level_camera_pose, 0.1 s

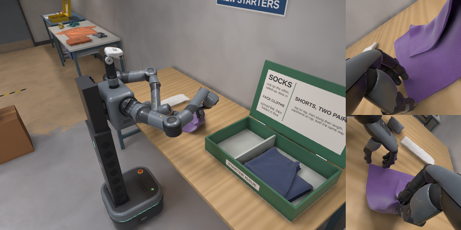R 126 947 1345, 0 100 0, -49 0 87, 0, tips 15 35 123, 24 49 125, 6 47 125, -13 48 121. L -28 1033 1411, 4 100 6, -49 8 -87, 37, tips 17 -20 124, 26 -73 125, 6 -73 125, -15 -74 121. Base. Camera 1076, -3 56 83, 100 6 0
R532737586500600500451500587000t500500500i500500500m500500500r500500500 L493758603504600506451508413037t500500500i500500500m500500500r500500500 B500500500

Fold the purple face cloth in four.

Rt508539479i498475487m500488493 L494759602504600507451508413037
